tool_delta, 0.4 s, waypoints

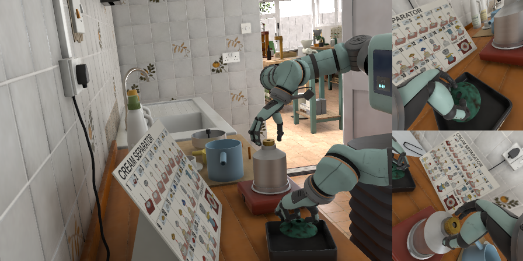R 178 314 1103, 1 100 0, -96 1 -29, 52, tips 12 7 104, 20 72 104, 5 72 105. L 190 437 831, 14 93 34, 95 -3 -31, 18, tips 14 -18 91, 14 -59 92, 5 -38 53. Base. Camera 502, -2 23 97, 100 10 0

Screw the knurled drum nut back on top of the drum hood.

R500500500499499399485t500508500i500493501m501493500 L500500500500500500485t501490496i502510495m500500500 B500500500
